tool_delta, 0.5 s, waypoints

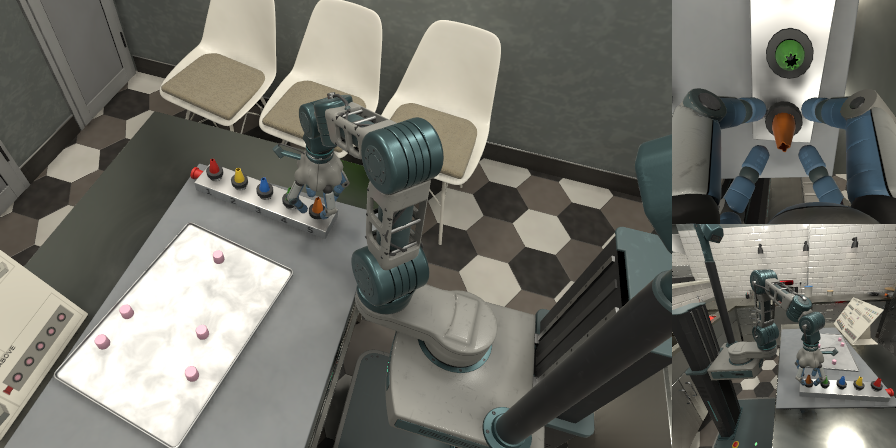R 6 900 749, 0 100 0, 90 0 44, 53, tips 0 -37 157, 36 0 158, 0 36 157, -36 0 157. Base. Camera 993, 4 79 61, 100 -5 0

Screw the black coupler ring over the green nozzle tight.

R504497466500501372501t500500500i500500500m500501500r500500501 B500500500
